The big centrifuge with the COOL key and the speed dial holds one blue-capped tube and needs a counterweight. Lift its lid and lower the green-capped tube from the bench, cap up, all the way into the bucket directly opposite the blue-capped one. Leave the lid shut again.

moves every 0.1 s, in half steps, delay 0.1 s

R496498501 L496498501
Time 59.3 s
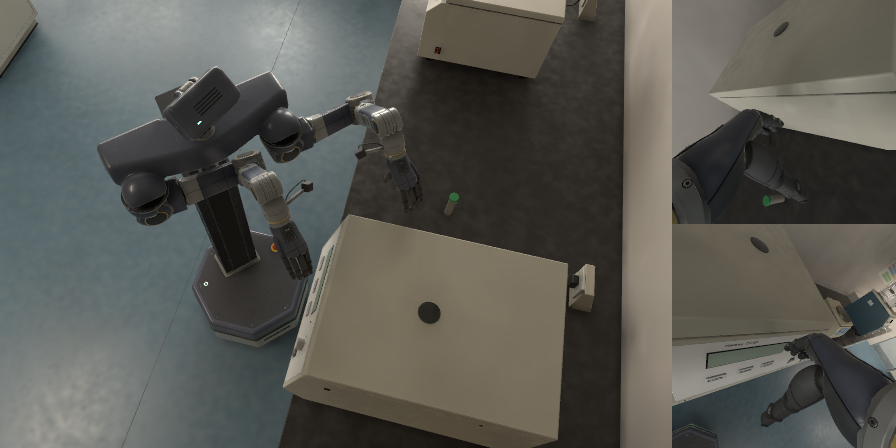C563 R481848399500600500553500415096t515488623i521606624m504606625r487607622l472604602e441850469 L552855453500600500447500585096t515512623i521394624m504394625r487393622l472396602e525854532

R496496501 L496494501
R496486501e500488500 L497486500e500488500
R497474500e500474500 L497474500e500476500
R498462501e500464500 L496462501e500466500
R497454502e502458499 L496452501e502458499
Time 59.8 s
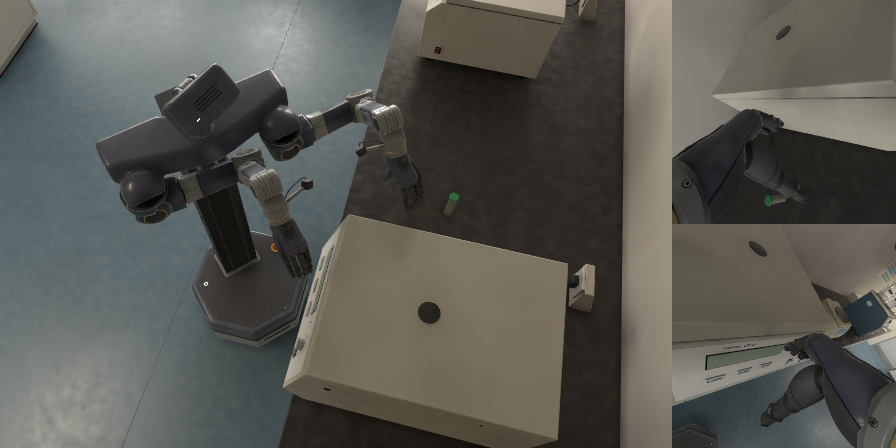C563 R481845399500600500553500415096t515488623i521606624m504606625r487607622l472604602e441846469 L552852453500600500447500585096t515512623i521394624m504394625r487393622l472396602e525851532

R496450501e502456496 L496450501e503456498
R496458501e502462499 L496458501e502464499
R496466501e500468500 L498464501e500468500
R496468501e500468500 L498466501e498468501
R497462500e500464500 L496462501e500464500
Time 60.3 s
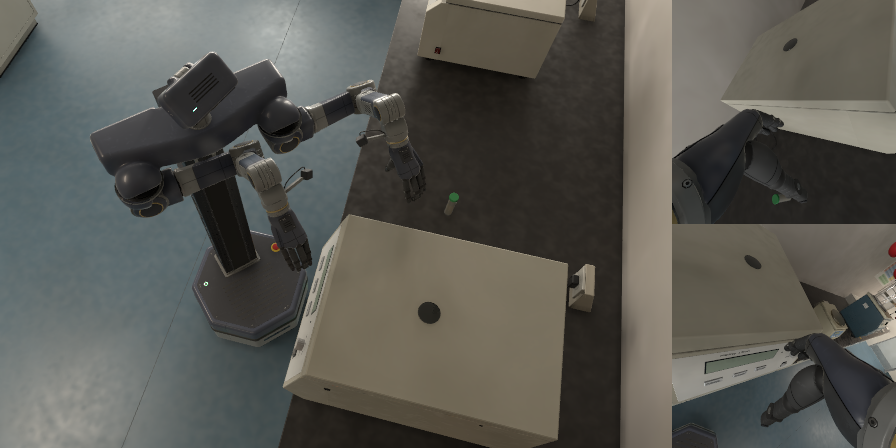C563 R481833399500600500553500415096t515488623i521606624m504606625r487607622l472604602e442836469 L552840453500600500447500585096t515512623i521394624m504394625r487393622l472396602e526840532

R497466500e500466500 L496464501e500468500
R496466501e500468500 L496466501e500468500
R496468501e500470500 L496468501e498472501
R496462501e500464500 L496460501e500466500
R496462501e500462500 L497460500e500464500
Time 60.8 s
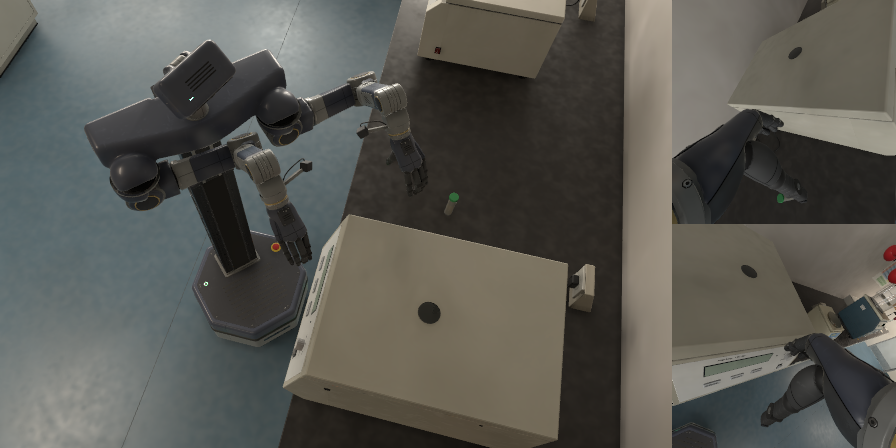C563 R481823399500600500553500415096t515488623i521606624m504606625r487607622l472604602e442826469 L552830453500600500447500585096t515512623i521394624m504394625r487393622l472396602e526831532

R496462501e500464500 L497462500e500464500
R496464501e500464500 L497464502e498466501
R496460501e500462500 L497460502e500464500
R497462502e500464500 L496462501e500464500
R496464501e500466500 L496462501e500466500
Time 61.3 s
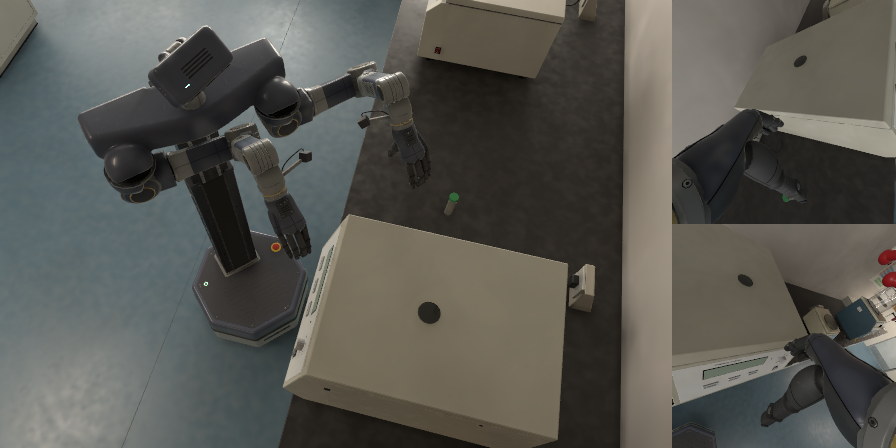C563 R481813399500600500553500415096t515488623i521606624m504606625r487607622l472604602e442816469 L552819453500600500447500585096t515512623i521394624m504394625r487393622l472396602e526820532

R496468501e500468500 L496466501e498468501
R497476500e497474502 L496476501e497474502
R497488500 L496488501
hold
hold
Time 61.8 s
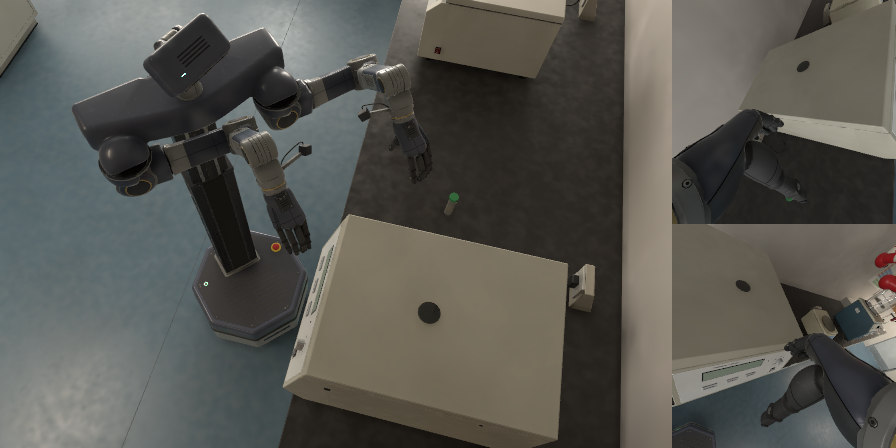C563 R481807399500600500553500415096t515488623i521606624m504606625r487607622l472604602e441808469 L552814453500600500447500585096t515512623i521394624m504394625r487393622l472396602e525813532

hold
hold
R475500486500504500500 L504502479495498494500
R450502470500508500500 L513508455489498486500
R429504453500512500500 L521516434483498480500
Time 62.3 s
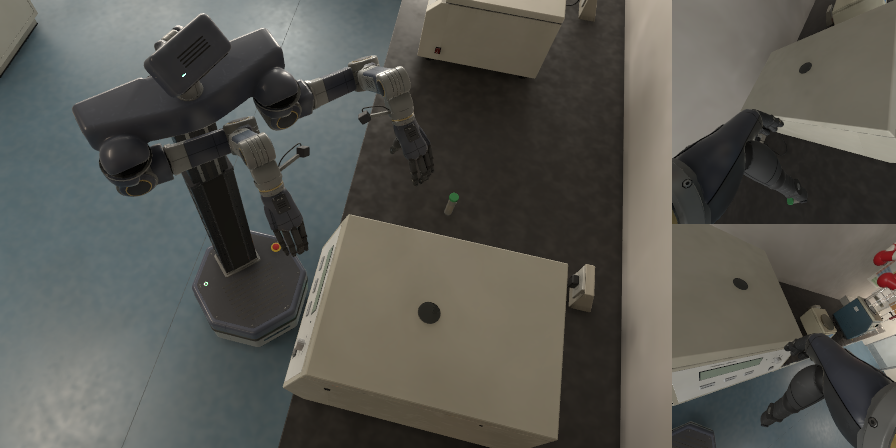C563 R478807397500600500551500414096t515488623i521606624m504606625r487607622l472604602e442808469 L553814450503600497446504584096t515512623i521394624m504394625r487393622l472396602e526813531

R419506443500516500500e510500480 L524518419479496476500e508538471
R413508438500518500500e512496476 L522518413477496472500e506540471
R411506439500516500500e514494469 L518516414475496474500e505544466
R411506442500516500500e517492460 L510514417475494474500e503546465
R411506442500518500500e518490454 L503510420474494472500
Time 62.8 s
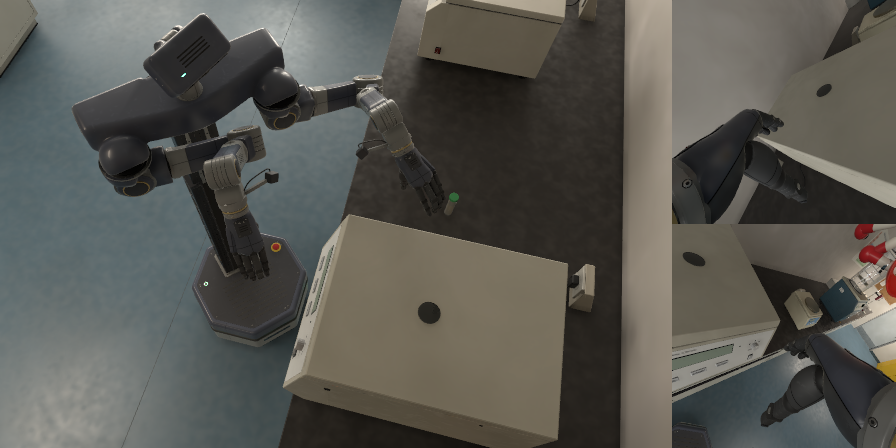C563 R459809382500600500539500408096t515488623i521606624m504606625r487607622l472604602e445808462 L560819429523595480447529580096t515512623i521394624m504394625r487393622l472396602e528823523

R410506440500518500500e519488448 L492506423475494474500
R410506440498516501500e516486445 L483502425475494474500
R411506439498516501500e514482439 L471498429474494475500
R411508439500518500500 L461496432474494475500
R411508439500518500500 L453494438474494475500
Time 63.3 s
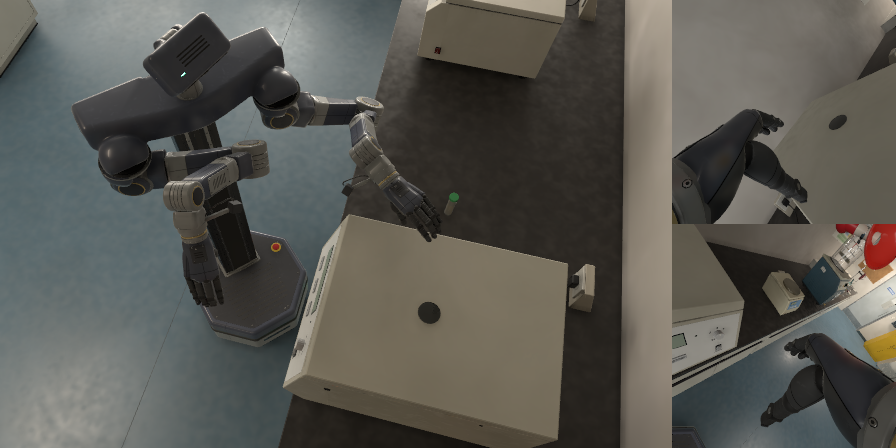C563 R433811364500600500523500403096t515488623i521606624m504606625r487607622l472604602e449804447 L558820405547578459455561564096t515512623i521394624m504394625r487393622l472396602e527836511

R411506439500516500500e507476422 L442490443474494475500
R411506442498516501500e498472421 L433488451475494476500
R411506442498518501500e493476418 L423486458474492475500
R413506441500518500500e488480411 L415486467474492475500
R413508441500516500500e483478415 L405486474475492476500
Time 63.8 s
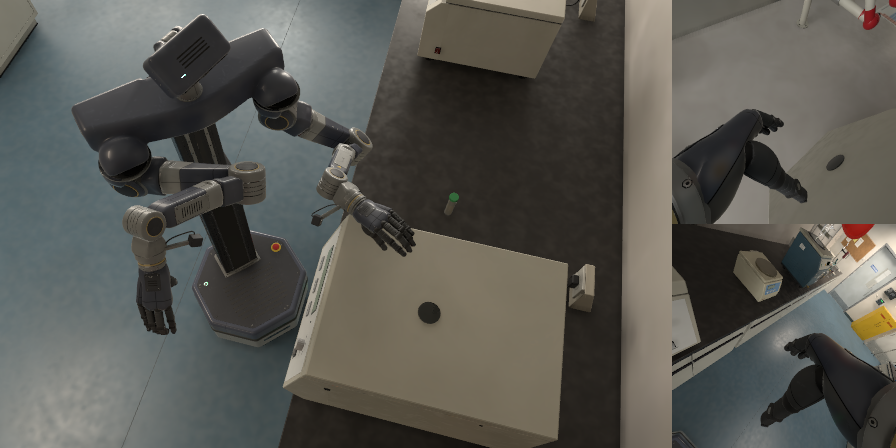C563 R409813347500600501506501400096t515488623i521606624m504606625r487607622l472604602e450797425 L541817390565554446467584544096t515512623i521394624m504394625r487393622l472396602e519854494

R411508442497516500500 L400490483475490476500
R413506441497516500500 L397494493475490476500
R417506443498516501500 L397502503475490476500e450530477
R423506448500516500500 L398510512475490476500e459522486
R441504462500512500500 L404522522475488474500e465518494
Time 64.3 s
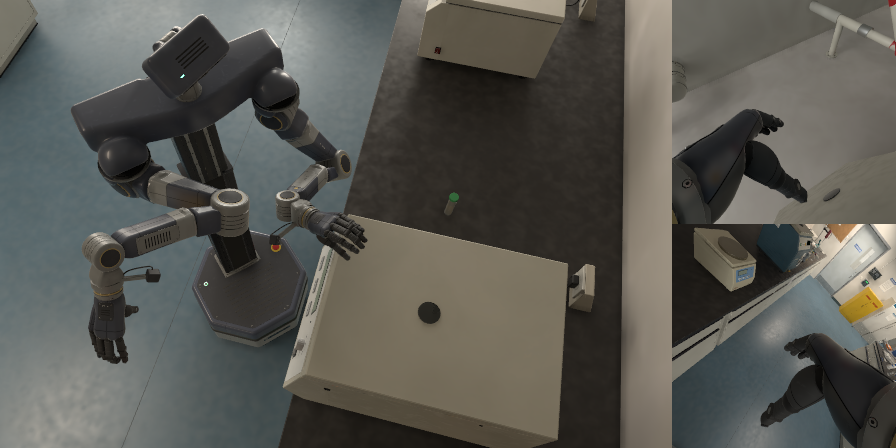C563 R386816331500600501491501400096t515488623i521606624m504606625r487607622l472604602e443792402 L514815387578525442484597520096t515512623i521394624m504394625r487393622l472396602e504865484

R463502478498508501500 L414534532478486474500e471516502
R482500493 L429548541480486473500e480512510
R496498501 L443560548481486474500e488508514
L463572551482484476500e498502514
L477578550485484476500e504498512
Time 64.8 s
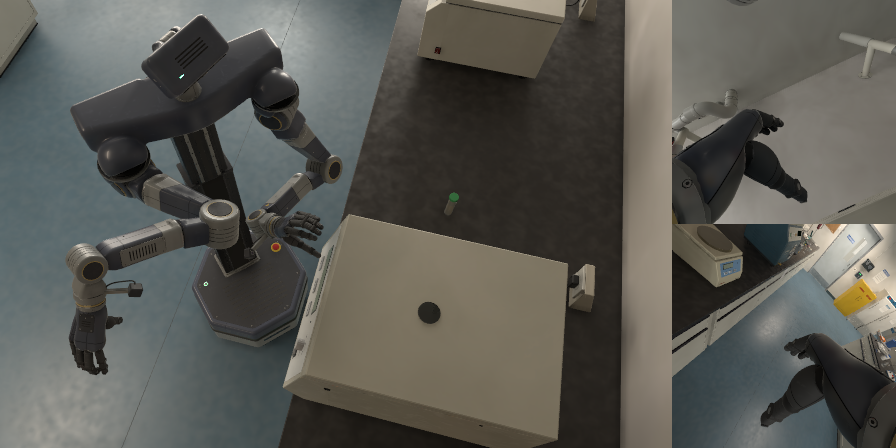C563 R379816326500600500486500401096t515488623i521606624m504606625r487607622l472604602e438791393 L493827397586494450506600498096t515512623i521394624m504394625r487393622l472396602e497870485

L492576546488484477500e498502517
L503570540490486480500e482510526
L506556531493488488500e470512527
L505538524496492491500e471512522
L502520513e481506512
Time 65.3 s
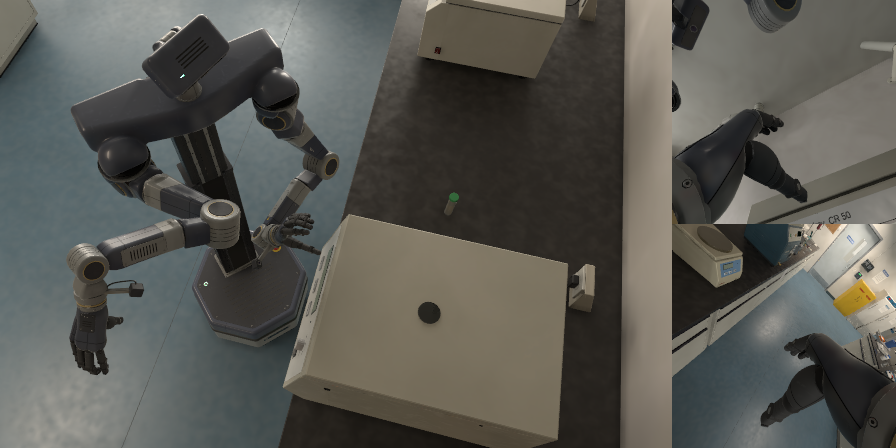C563 R379816326500600500486500401096t515488623i521606624m504606625r487607622l472604602e438791393 L491844407588474461524596489096t515512623i521394624m504394625r487393622l472396602e494871490

hold
hold
L501500502500498500500
hold
L500498503
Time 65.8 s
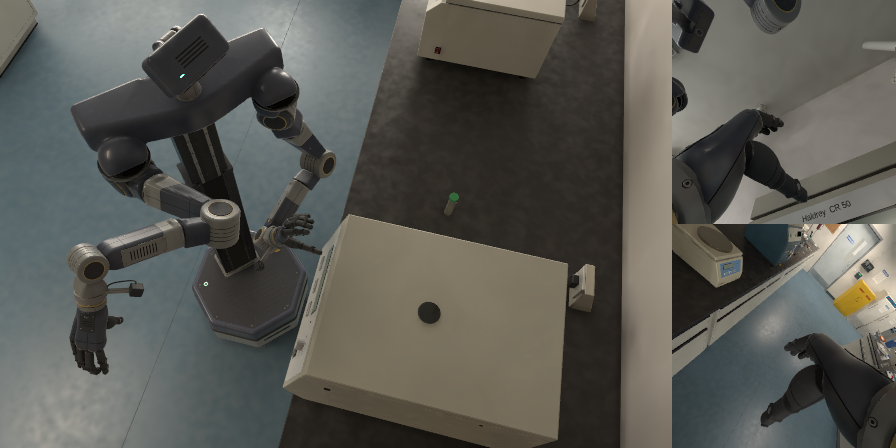C563 R379816326500600500486500401096t515488623i521606624m504606625r487607622l472604602e438791393 L491846408588472462526596489096t515512623i521394624m504394625r487393622l472396602e492872492

hold
hold
R498498504 L499498506
R496498505
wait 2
R500498503
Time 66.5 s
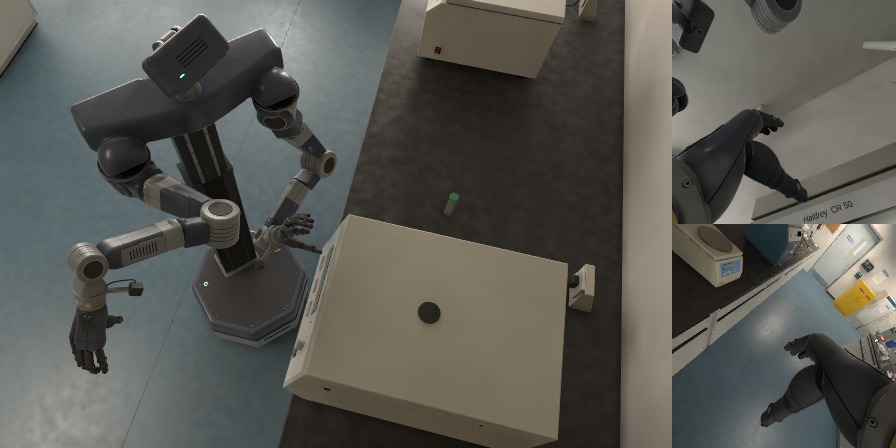C563 R379816326500600500486500401096t515488623i521606624m504606625r487607622l472604602e438791393 L491845409588472462526596489096t515512623i521394624m504394625r487393622l472396602e492871492

hold
L506500501
L520504497e498502504
L531508494e490504513
L530506497e487504512
L526504498
L523502498
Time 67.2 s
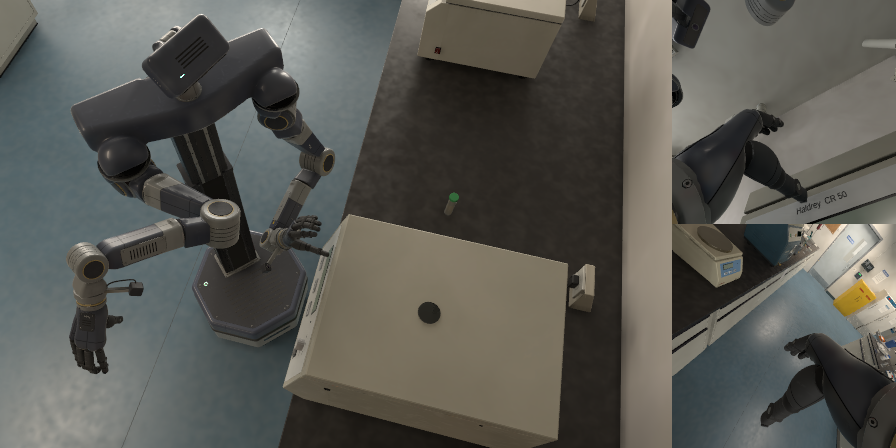C563 R379816326500600500486500401096t515488623i521606624m504606625r487607622l472604602e438791393 L497847407588472462526596489096t515512623i521394624m504394625r487393622l472396602e491872494

L520498497501500502500
L523494498
L528492497
R507500500500500500500 L530490497
L532486499t503496501
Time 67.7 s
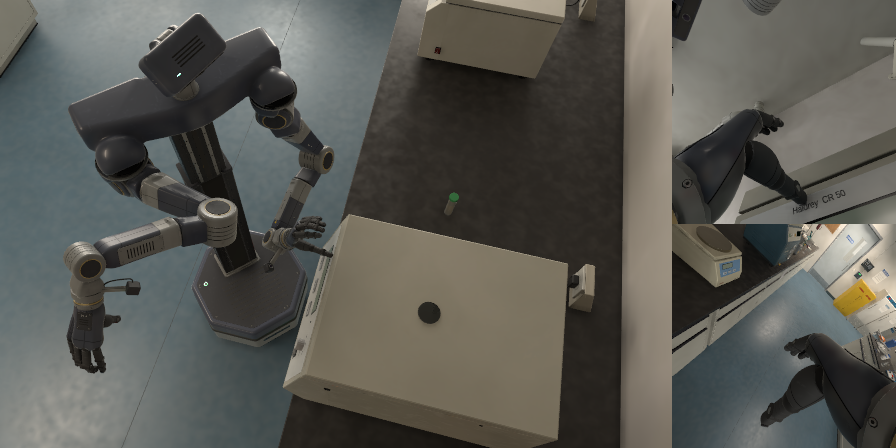C563 R377816327500600500486500401096t515488623i521606624m504606625r487607622l472604602e438791393 L499846406589474461523597490096t513515622i521394624m504394625r487393622l472396602e492872495

L533484497t503494503
L534482499t504490504
R508498501 L534482499t503488504
L532484499496498488500t502487505
L527486500495498486500t501485505
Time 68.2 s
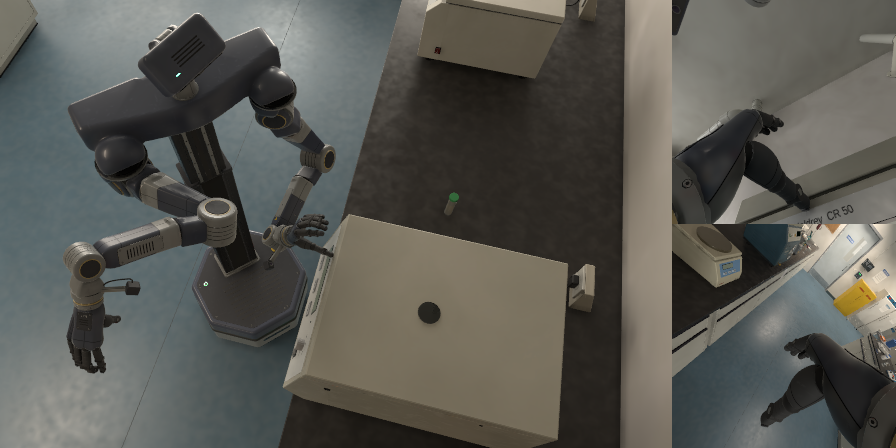C563 R377816327501600500486500401096t515488623i521606624m504606625r487607622l472604602e438791393 L501842406589477461521597491096t516520620i521394624m504394625r487393622l472396602e493871495

L524486502494496479500t500484505
L511484502493498470500
R504498502 L508482504490498467500t499484505
R504498502 L506480505489498463500t498480507e524490492
L505478506488498461500t498474509
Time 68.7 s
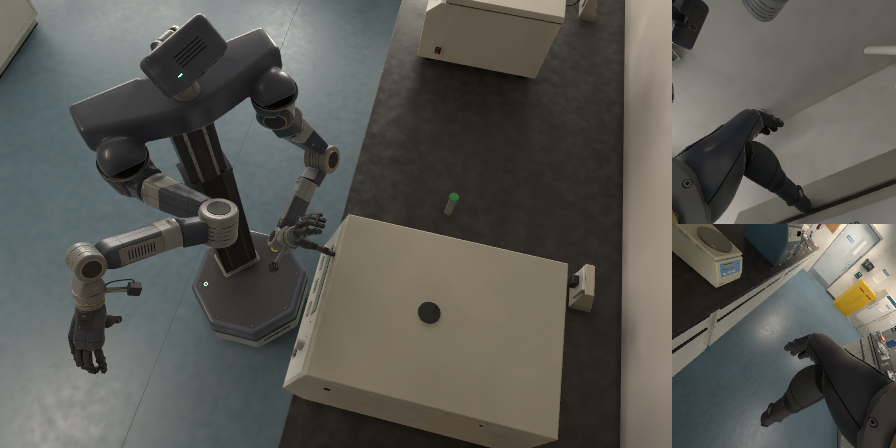C563 R378816326500600500486500401096t515488623i521606624m504606625r487607622l472604602e438791393 L500839406585465462533594488096t517524618i521394624m504394625r487393622l472396602e496870494

L503476508488498461500t498468511
L506476508490498467500t498461513
Lt498455515
Lt498450516
Lt498446515
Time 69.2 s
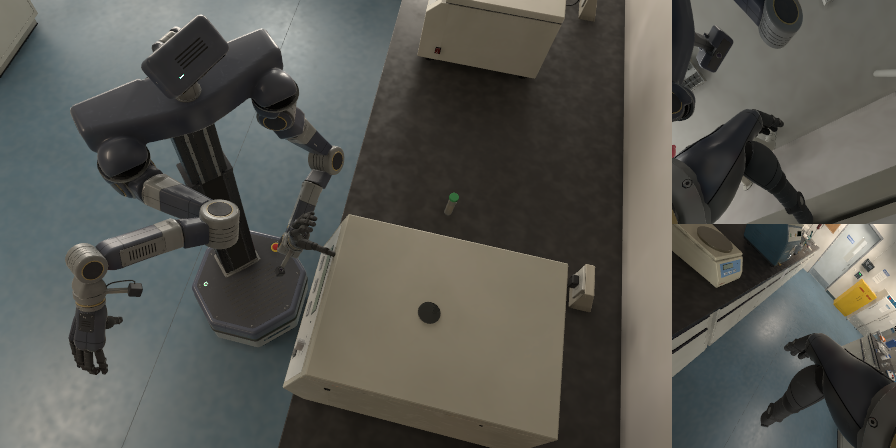C563 R379816326500600500486500401096t515488623i521606624m504606625r487607622l472604602e438791393 L497837406578449463549586485096t516534612i521394624m504394625r487393622l472396602e498869493

Lt497446515
L513474508491498482500
L512468509492498479500t496446514
L507464510490498477500t495446514
L506460511489500476500
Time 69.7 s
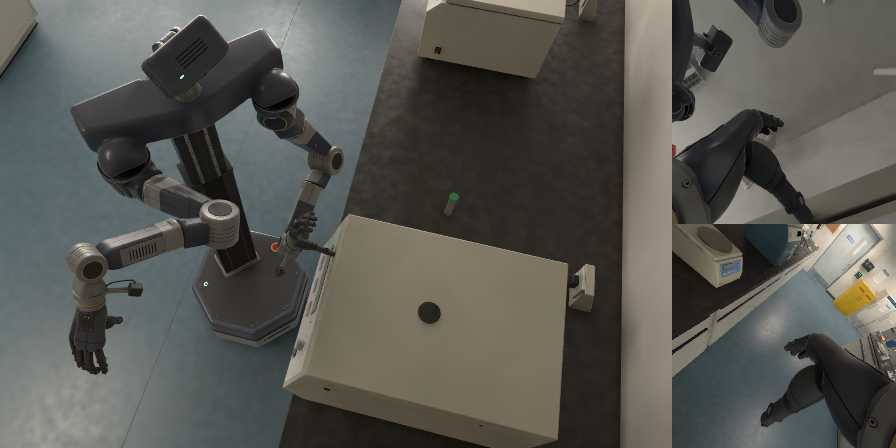C563 R379816326500600500486500401096t515488623i521606624m504606625r487607622l472604602e438791393 L497837406578449464549586485096t516533613i521394624m504394625r487393622l472396602e498869493

L504456512t494446514
L503456510492498479500
L503458510t494446514
L503460510t493446513
L506464511
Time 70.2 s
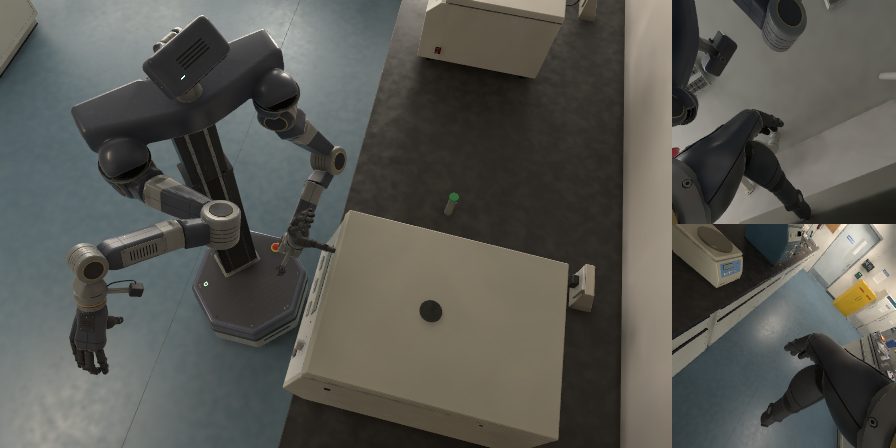C563 R379816326500600500486500401096t515488623i521606624m504606625r487607622l472604602e438791393 L496833406576445465552583483096t515528616i521394624m504394625r487393622l472396602e500868492

L506460511t493448512
L508458511
L513454510t492446513
L516446508496498485500
L523436508496498488500
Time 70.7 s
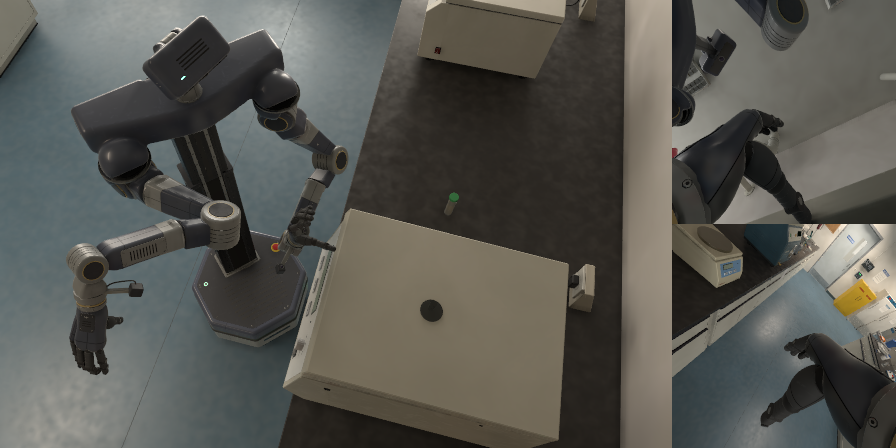C563 R379816326500600500486500401096t515488623i521606624m504606625r487607622l472604602e438791393 L496829406576445464552583483096t515532613i521394624m504394625r487393622l472396602e501867493

L532422506496498491500t492446513e525484504
L541404504498496494500
L551394504498496494500t493446513
R505498504 L557390502496496495500
L561392501496496495500
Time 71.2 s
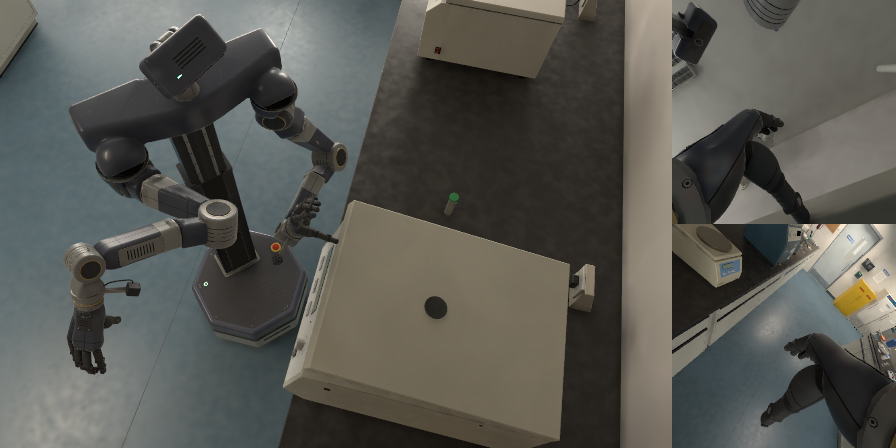C563 R377816326501600500486500401096t515488623i521606624m504606625r487607622l472604602e438791393 L500813405580453462544588485096t513532613i521394624m504394625r487393622l472396602e502867493

L564392502497496492500
R511498504 L568392501497496490500
L573394500497494490500
L576396501496494491500
L580396500494494489500
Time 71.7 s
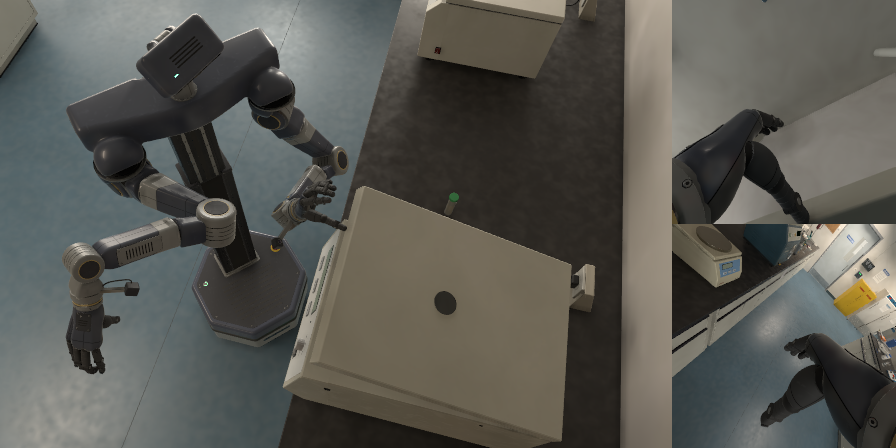C563 R377816326501600500486500401096t515488623i521606624m504606625r487607622l472604602e438791394 L507793403585465460532594488096t512531613i521394624m504394625r487393622l472396602e504866486

L584396499496494488500
L588398497497494490500t494446513
L592400496496494491500
L595402496494494489500
L599406495494494489500e563428480
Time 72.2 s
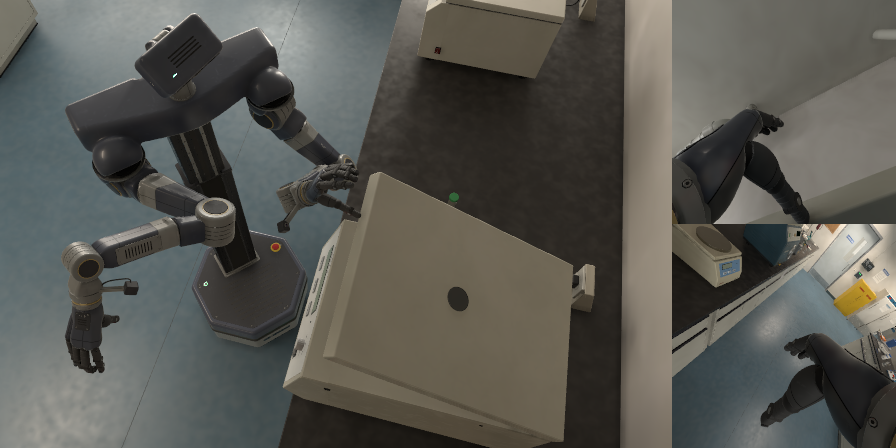C563 R376816327501600500486500401096t515488623i521606624m504606625r487607622l472604602e438791394 L518769400589479459519598491096t512531613i521394624m504394625r487393622l472396602e512857471

R516498498 L602408496496494491500e560426487
L606410495496492491500t495446513e553428490
L608414494496492491500e546432495
L612418493497494492500e541434501
L615422493497494492500t495447512e536436505
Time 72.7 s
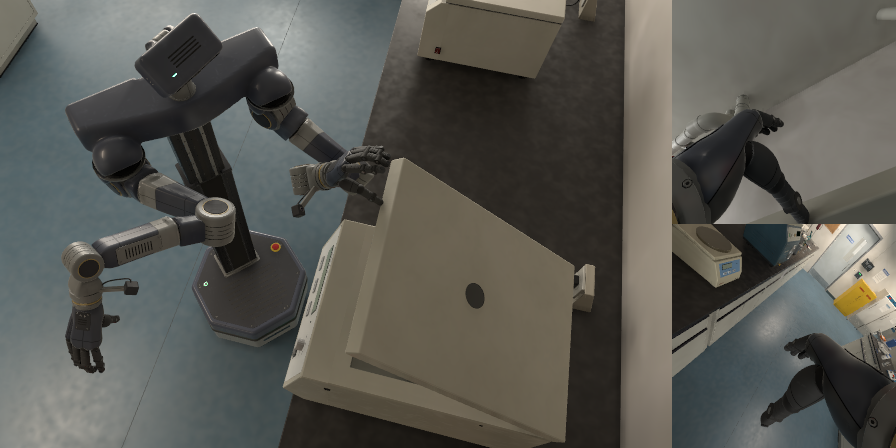C563 R377816327501600500486500401096t515488623i521606624m504606625r487607622l472604602e438791394 L532748397591490459508599494096t512530614i521394624m504394625r487393622l472396602e523839459

L615426493495494494500e532442509
L617430492496494495500e529440508
L620432492498494494500
L621436491498496494500t496448511
L621440491499496496500t496448511
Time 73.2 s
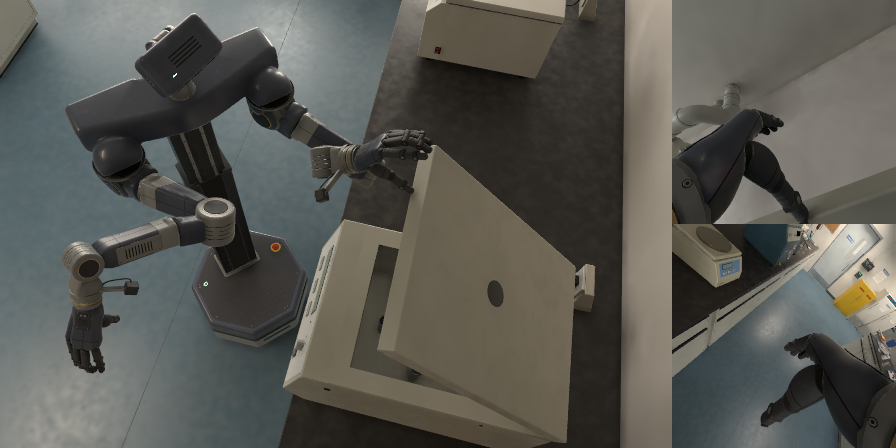C563 R377816327501600500486500401096t515488623i521606624m504606625r487607622l472604602e438791394 L548729393592501460497600496096t512529615i521394624m504394625r487393622l472396602e529819454

L623444490499496496500t497449510
L623446490499496496500
L620450490500496497500t497452509
L610458492501496494500
L592470496500496493500t497456507
